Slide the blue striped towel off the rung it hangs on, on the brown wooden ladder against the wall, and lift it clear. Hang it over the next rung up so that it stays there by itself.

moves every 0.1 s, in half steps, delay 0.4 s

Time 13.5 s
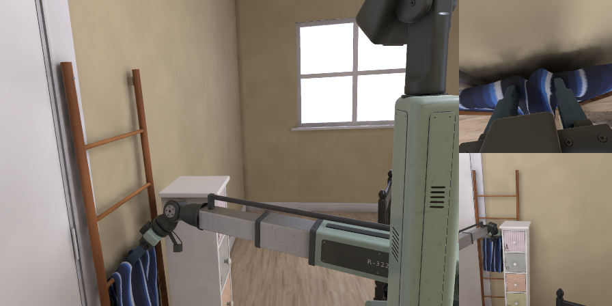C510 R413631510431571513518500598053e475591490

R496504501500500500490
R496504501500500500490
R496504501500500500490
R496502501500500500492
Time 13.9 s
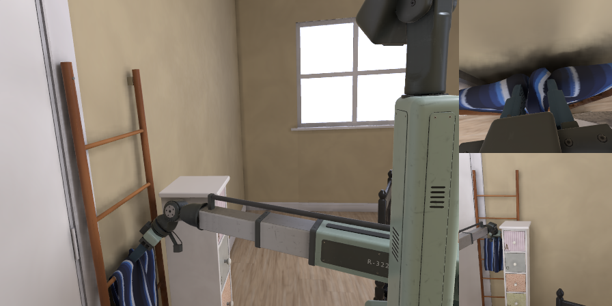C510 R413631510431571513518500598030e475591490

R496502501500500500493
R496504501
R496504499500500500495
hold
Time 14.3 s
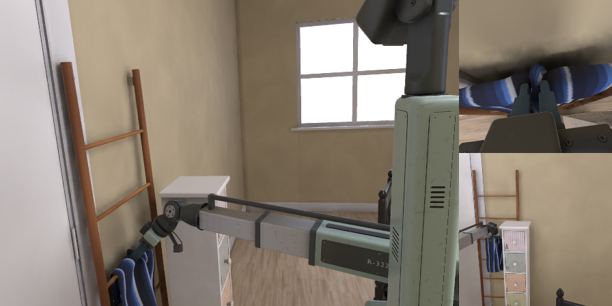C510 R413631510431571513518500598015e475591490

hold
hold
hold
hold
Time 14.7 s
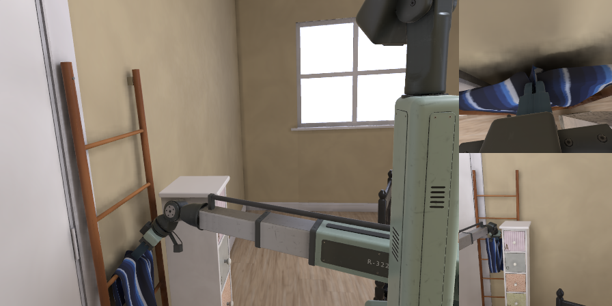C510 R413631510431571513518500598003e475591490

hold
hold
hold
hold
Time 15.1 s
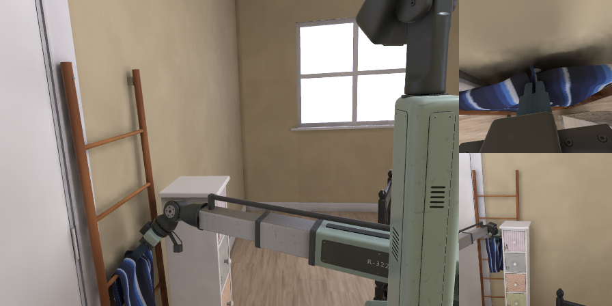C510 R413631510431571513519500598003e475591490

hold
hold
R510482498500500502500
R521464497499500506500
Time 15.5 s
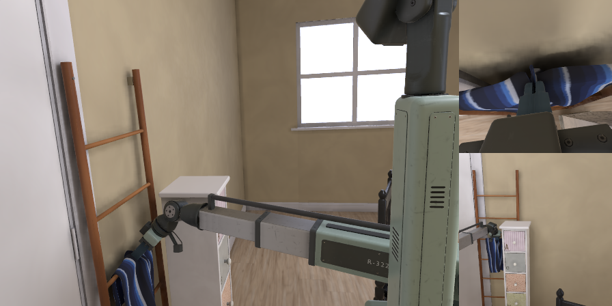C510 R413631510431571513519500598003e475591490

R531446495501500508500
R537438495501498508500
R542432492503498509500
R541432494501500508500
